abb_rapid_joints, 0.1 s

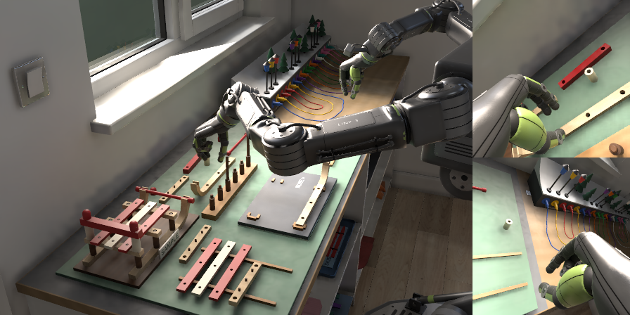R joints 101 48 -97 128 -119 95 -77, 442 -187 185, 0 0 -100, 91 -41 0, 7, tips 15 31 124, 15 62 125, 6 44 74, -10 40 66, -22 39 60. L joints 72 41 -74 82 47 -69 56, 630 247 93, 0 -1 -100, -98 -21 0, 28, tips 15 -25 125, 24 -68 125, 7 -68 125, -10 -40 66, -21 -39 59. Torso joints 335. Base. Camera -234 1235 763, 55 -70 -46, -79 -61 -2
T_ROB_R: MoveAbsJ [101.4,47.9,-96.9,127.8,-119.3,95.5,-77.0], vmax, fine, tool0;
T_ROB_R: g_MoveTo 7.0;
T_ROB_R: Set_thumb [14.8,30.9,124.2];
T_ROB_R: Set_index [15.4,62.1,125.3];
T_ROB_R: Set_middle [6.2,43.6,74.4];
T_ROB_R: Set_ring [-10.0,40.0,65.9];
T_ROB_R: Set_little [-21.7,39.2,59.5];
T_ROB_L: MoveAbsJ [72.4,40.8,-73.9,82.1,46.6,-69.4,56.2], vmax, fine, tool0;
T_ROB_L: g_MoveTo 28.1;
T_ROB_L: Set_thumb [14.9,-25.1,124.8];
T_ROB_L: Set_index [23.6,-68.5,125.5];
T_ROB_L: Set_middle [6.5,-68.0,125.2];
T_ROB_L: Set_ring [-9.9,-40.1,65.9];
T_ROB_L: Set_little [-21.1,-38.7,59.2];
Set_torso [335.2];
Set_base [0.0,0.0,0.0];

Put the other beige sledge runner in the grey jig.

T_ROB_R: MoveAbsJ [101.5,47.9,-96.8,127.8,-119.2,95.5,-77.0], vmax, fine, tool0;
T_ROB_R: g_MoveTo 7.3;
T_ROB_R: Set_thumb [14.9,30.8,124.6];
T_ROB_R: Set_index [15.3,62.7,125.6];
T_ROB_R: Set_middle [6.2,43.5,74.5];
T_ROB_R: Set_ring [-10.1,40.0,65.9];
T_ROB_R: Set_little [-20.8,39.5,59.4];
T_ROB_L: MoveAbsJ [70.4,39.1,-76.5,79.2,43.3,-67.0,60.5], vmax, fine, tool0;
T_ROB_L: g_MoveTo 28.0;
T_ROB_L: Set_thumb [14.9,-24.9,124.8];
T_ROB_L: Set_middle [6.5,-67.2,125.2];
T_ROB_L: Set_ring [-9.9,-40.2,65.9];
T_ROB_L: Set_little [-20.7,-38.7,59.2];
Set_base [-0.1,-0.1,0.0];
